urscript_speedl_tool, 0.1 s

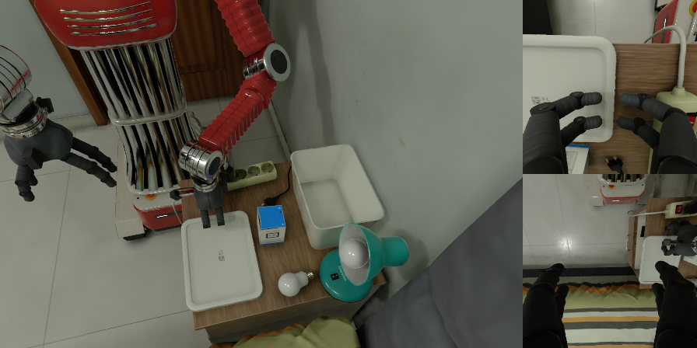R -362 513 366, 0 100 0, 97 0 23, 126, tips 18 -74 147, 18 74 147, -18 74 147, -18 -74 147. L -127 788 453, 0 100 0, -21 0 98, 20, tips 18 18 131, 18 -18 131, -18 -18 131, -18 18 131. Camera 816, 1 80 60, 100 -1 0

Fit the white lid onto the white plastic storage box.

speedl(in_tool([0.000, 0.000, 0.000, 0.00, 0.00, 0.00]), a=5) # right
rq_move(0) # right
set_thumb([0.000, 0.000, 0.000]) # right
set_index([0.000, 0.000, 0.000]) # right
set_middle([0.000, 0.000, 0.000]) # right
set_ring([0.000, 0.000, 0.000]) # right
speedl(in_tool([0.000, -0.002, 0.053, -0.01, 0.05, 0.00]), a=5) # left
rq_move(214) # left
set_thumb([0.000, 0.000, 0.000]) # left
set_index([0.000, 0.000, 0.000]) # left
set_middle([0.000, 0.000, 0.000]) # left
set_ring([0.000, 0.000, 0.000]) # left
